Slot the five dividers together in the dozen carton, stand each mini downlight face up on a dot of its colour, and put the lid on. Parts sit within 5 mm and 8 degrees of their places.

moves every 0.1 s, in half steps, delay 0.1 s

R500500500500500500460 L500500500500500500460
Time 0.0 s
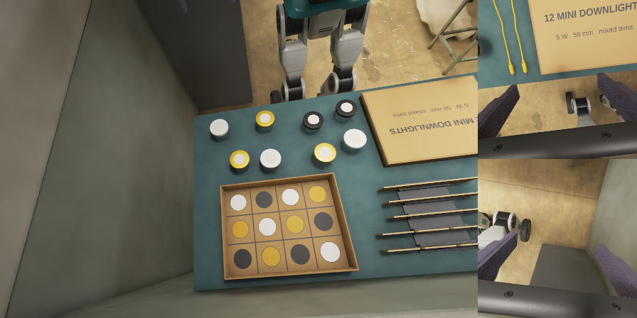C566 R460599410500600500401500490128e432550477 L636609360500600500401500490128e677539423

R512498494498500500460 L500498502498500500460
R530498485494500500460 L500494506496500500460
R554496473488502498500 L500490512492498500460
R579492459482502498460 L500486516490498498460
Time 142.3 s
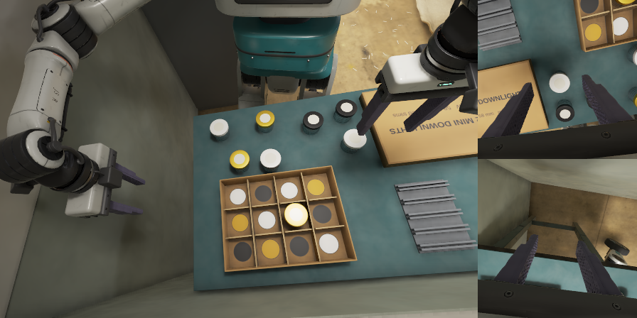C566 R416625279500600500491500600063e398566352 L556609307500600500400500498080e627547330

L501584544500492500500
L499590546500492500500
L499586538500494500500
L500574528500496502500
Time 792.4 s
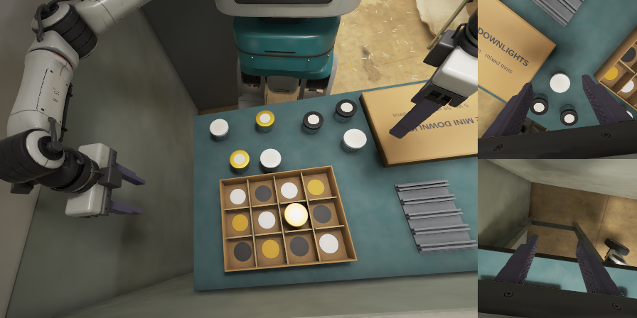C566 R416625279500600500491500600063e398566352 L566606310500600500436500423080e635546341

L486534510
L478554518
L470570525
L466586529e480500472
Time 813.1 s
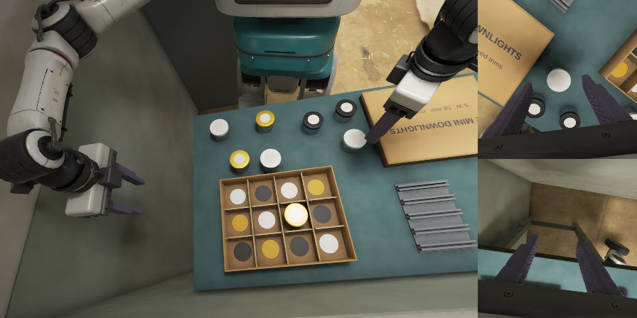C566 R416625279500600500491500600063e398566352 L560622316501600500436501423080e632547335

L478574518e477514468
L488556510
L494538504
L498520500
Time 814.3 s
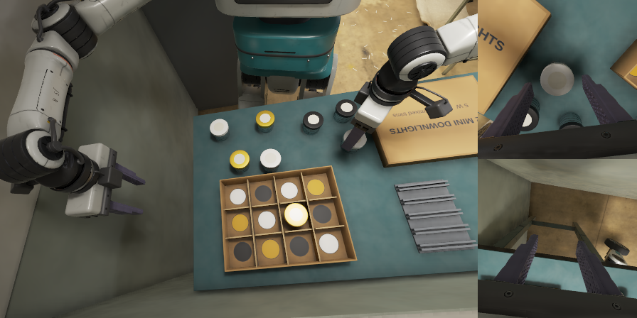C566 R416625279500600500491500600063e398566351 L555640319500600500436500423080e627551328

L524430482
L530414475
L532406473
L530412475
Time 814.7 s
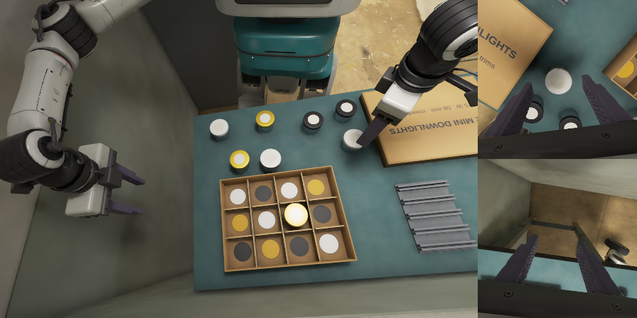C566 R416625279500600500491500600063e398566352 L560625315500600500436500423080e632549335

L526424480e506480520
L518444484e502482512
L512464490
L506484494
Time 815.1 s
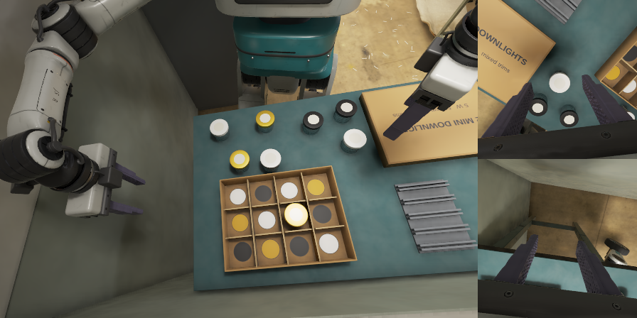C566 R416625279500600500491500600063e398566352 L566608311500600500436500423080e635546340

hold
L500500500
hold
L498502500
L494514504
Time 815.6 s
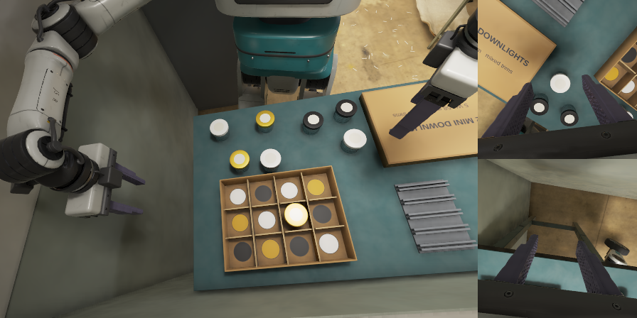C566 R416625279500600500491500600063e398566352 L566606310500600500436500423080e635546340

L486532512
L478552518
L470570525
L466586529
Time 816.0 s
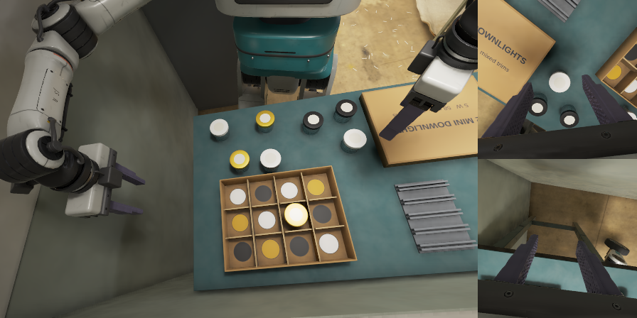C566 R416625279500600500491500600063e398566351 L564612313500600500436500423080e634547338

L467592531e477506466
L470586525e473506464
L478574518e477512468
L488556510e486514478
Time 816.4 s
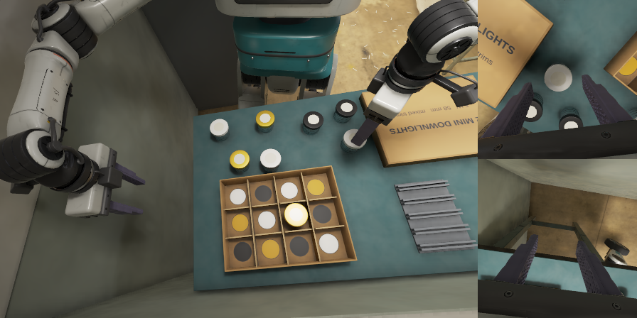C566 R416625279500600500491500600063e398566351 L557632318501600500436501423080e629548331

L494538504
L498520500
L500506500
hold
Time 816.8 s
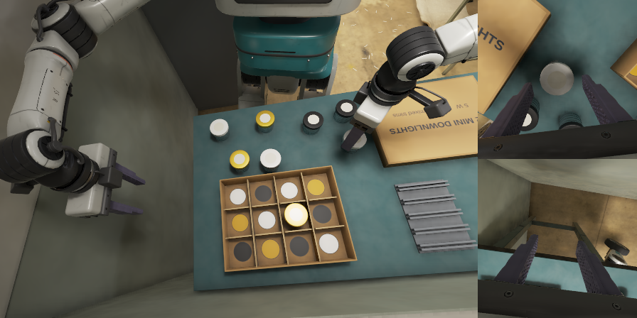C566 R416625279500600500491500600063e398566352 L555641320500600500436500423080e626551327

hold
hold
L506484496
L512468492
L518448486
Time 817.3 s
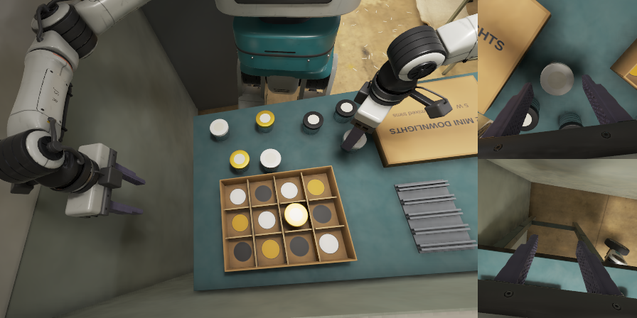C566 R416625279500600500491500600063e398566352 L555639320500600500436500423080e627551328

L522430480
L528414476
L532406473e523482538
L530412475
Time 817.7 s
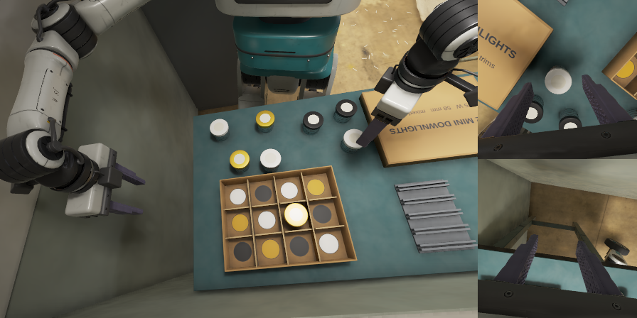C566 R416625279500600500491500600063e398566352 L560625315500600500436500423080e632549335

L526424480
L520444486
L512464490
L506482494
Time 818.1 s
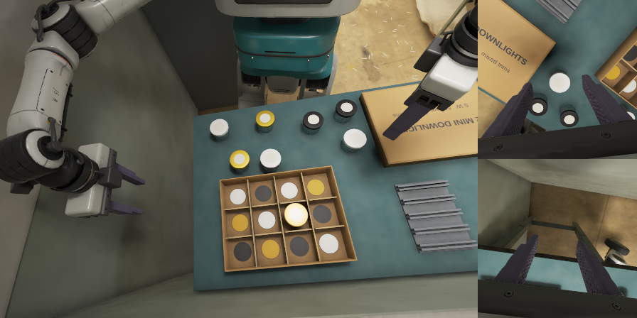C566 R416625279500600500491500600063e398566352 L566608311500600500436500423080e635547340

hold
hold
hold
L494516506
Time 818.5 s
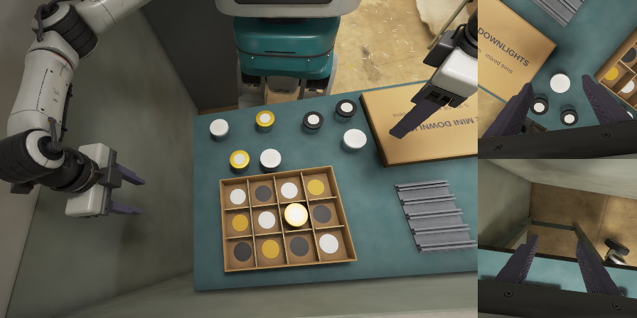C566 R416625279500600500491500600063e398566352 L566606310500600500436500423080e635546340

L486534512
L478554518
L470570525e488502480
L466586529e482502472
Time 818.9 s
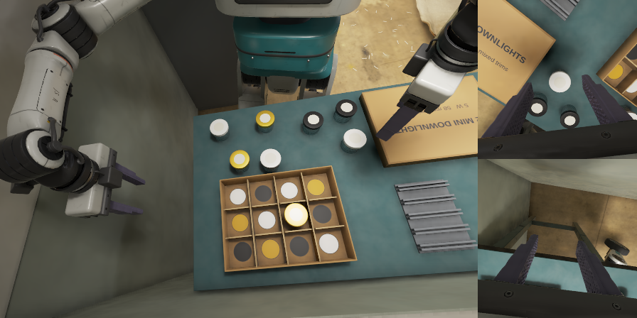C566 R416625279500600500491500600063e398566351 L563615313500600500436500423080e634547338

L464592529
L470586525
L478574516
L488556510
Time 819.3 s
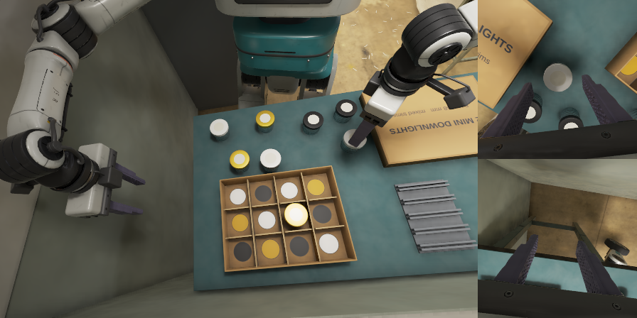C566 R416625279500600500491500600063e398566351 L556634319501600500436501423080e628548330

L494538506
L498518502
L500506500
hold
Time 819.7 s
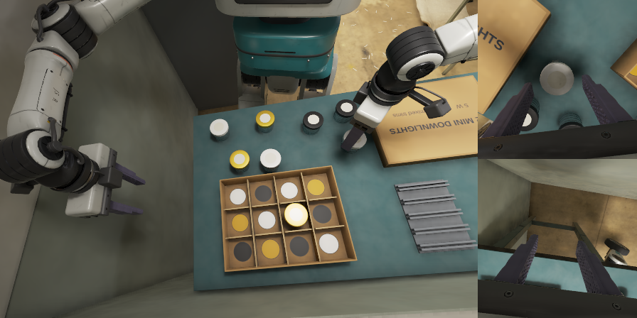C566 R416625279500600500491500600063e398566351 L555641320500600500436500423080e626551327

hold
L506484494
L512466490e514486520
L518446486
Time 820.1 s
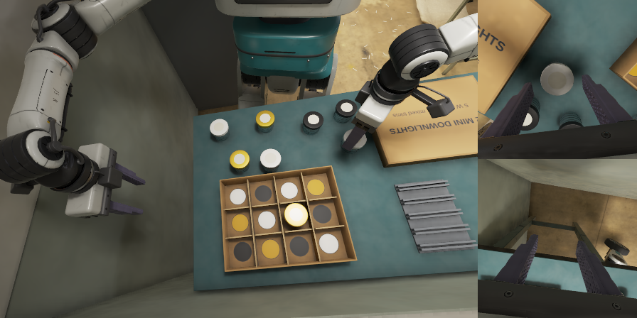C566 R416625279500600500491500600063e398566352 L556639319500600500436500423080e627551328

L522430482
L528414476
L532406473
L530412475
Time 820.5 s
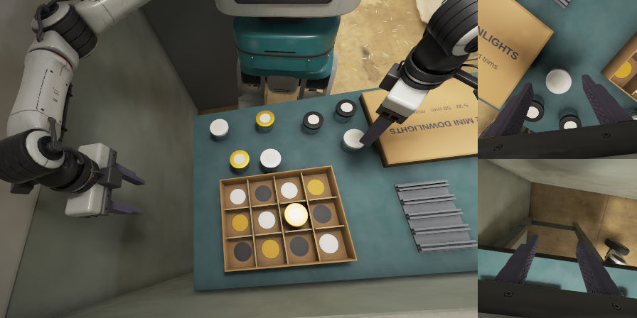C566 R416625279500600500491500600063e398566352 L561622315500600500436500423080e632549335

L526424480e508484520
L520444484e504484514
L512464490
L506482494
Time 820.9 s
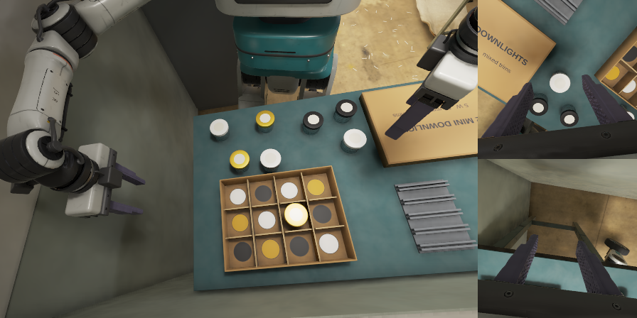C566 R416625279500600500491500600063e398566352 L566607311500600500436500423080e635546340

hold
hold
hold
L492516506
L486534512
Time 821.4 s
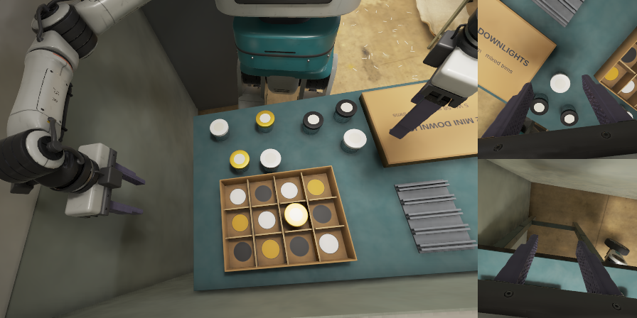C566 R416625279500600500491500600063e398566352 L566606310500600500436500423080e635546340

L478554518
L470570525
L466584527e482504472
L466592529e477504466
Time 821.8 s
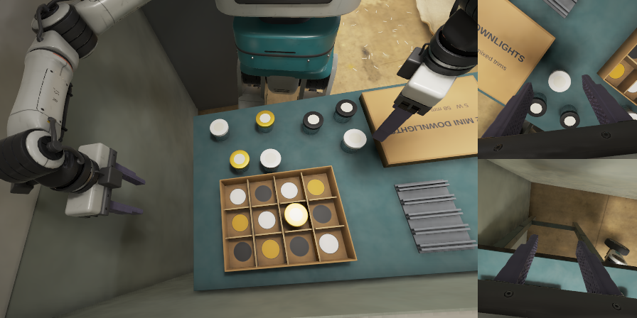C566 R416625279500600500491500600063e398566352 L562617314501600500436500423080e633547337

L470586525
L478574518
L488556510
L494538504
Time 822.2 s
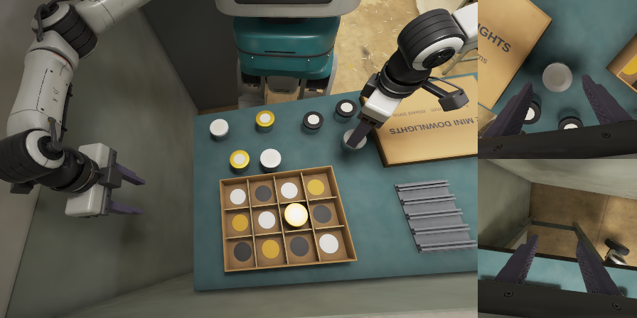C566 R416625279500600500491500600063e398566351 L555636319501600500436501423080e627549329

L498520502
hold
hold
hold
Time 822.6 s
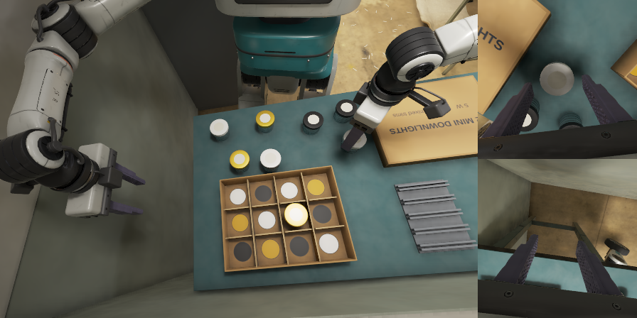C566 R416625279500600500491500600063e398566351 L555641320500600500436500423080e626551327

hold
L504484494
L510468490
L518448486
L524430482e529484538
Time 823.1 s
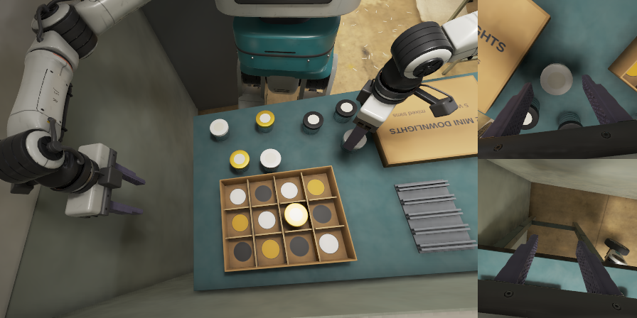C566 R416625279500600500491500600063e398566352 L556637319500600500436500423080e628550329

L530414475e529482542
L532406473e525486538
L530412475
L526424480
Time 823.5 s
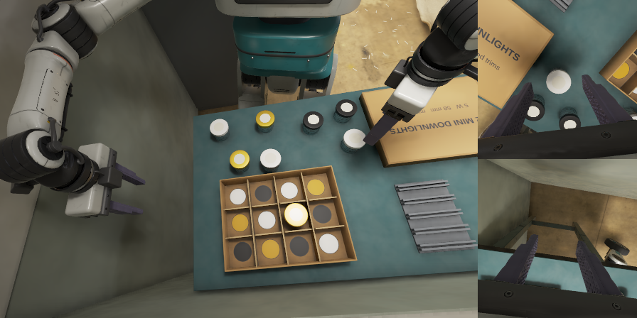C566 R416625279500600500491500600063e398566352 L562619314499600500436500423080e634547338

L518444484
L512464490
L506482496
hold
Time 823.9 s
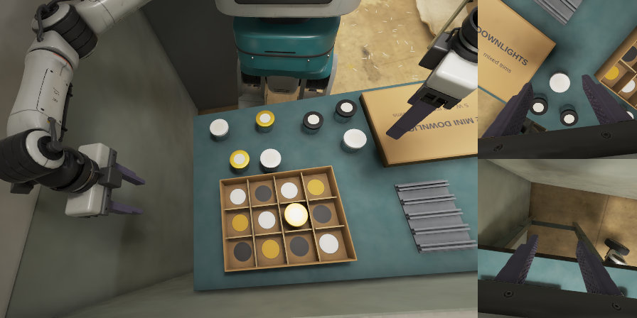C566 R416625279500600500491500600063e398566352 L566606311500600500436500423080e635546340

hold
hold
L494516504
L486534510
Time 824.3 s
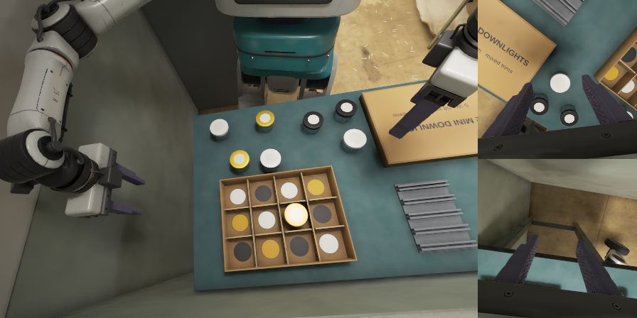C566 R416625279500600500491500600063e398566352 L566606310500600500436500423080e635546340

L478554518
L470570525e488502480
L466586529e482502472
L466592529e475506464
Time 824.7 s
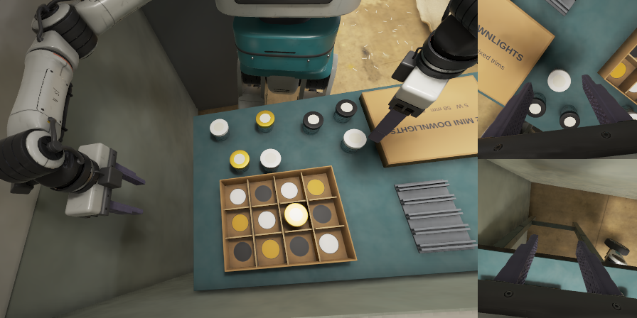C566 R416625279500600500491500600063e398566351 L561619315501600500436500423080e633547337

L472586524e475512464
L478574518e479514468
L486556510e484514476
L494538504e492512486
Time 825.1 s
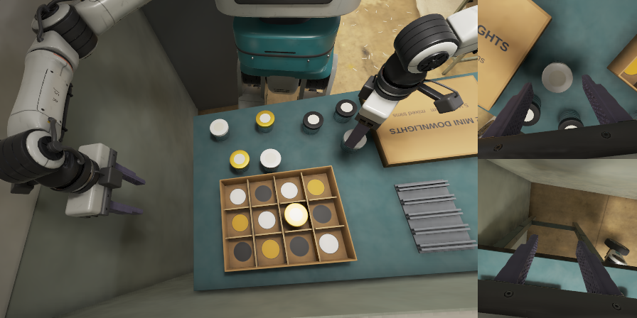C566 R416625279500600500491500600063e398566351 L555637320501600500436501423080e627548329

L498520500
hold
hold
hold
L506484496
